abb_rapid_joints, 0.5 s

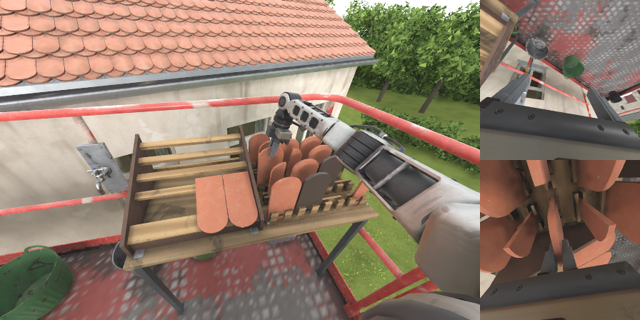R joints 72 35 -53 45 73 -95 -77, 587 -342 213, 3 20 -98, -99 16 1, 10. L joints 12 109 6 120 94 -88 49, 366 425 401, 29 25 -93, -36 92 14, 110. Torso joints 473. Base. Head -21 37. Camera 122 -31 592, 74 -28 -61, -35 -94 0
T_ROB_R: MoveAbsJ [72.2,35.3,-53.5,44.8,72.7,-94.8,-76.8], vmax, fine, tool0;
T_ROB_R: g_MoveTo 9.9;
T_ROB_L: MoveAbsJ [11.6,108.8,5.9,120.2,94.1,-88.1,49.4], vmax, fine, tool0;
T_ROB_L: g_MoveTo 110.0;
Set_torso [472.8];
Set_base [0.0,0.0,0.0];
Set_head [-20.5,37.3];

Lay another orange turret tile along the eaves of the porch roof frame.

T_ROB_R: MoveAbsJ [76.3,45.0,-52.8,70.1,74.0,-100.1,-61.3], vmax, fine, tool0;
T_ROB_R: g_MoveTo 0.0;
T_ROB_L: MoveAbsJ [11.9,108.6,5.7,120.2,94.0,-88.2,49.3], vmax, fine, tool0;
Set_base [-0.1,0.0,0.0];
